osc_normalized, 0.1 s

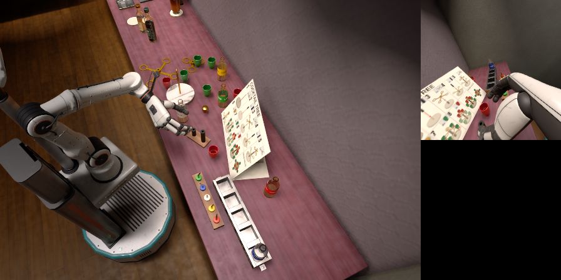R 442 -252 208, 59 -50 -63, -65 -76 0, 76, tips 21 18 177, 33 115 178, 9 116 178, -14 57 93, -31 56 84. Base. Camera -49 -840 1235, 40 35 -85, 65 -76 -1

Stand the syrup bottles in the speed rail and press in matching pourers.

[0.031, 0.144, -0.003, -0.005, 0.003, 0.052, -0.12, 0.000, 0.000, 0.000, 0.000, 0.000, 0.000, 0.000, 0.000, 0.000, 0.000, 0.000, 0.000, 0.000, 0.000, 0.000, 0.000, 0.000, 0.000]
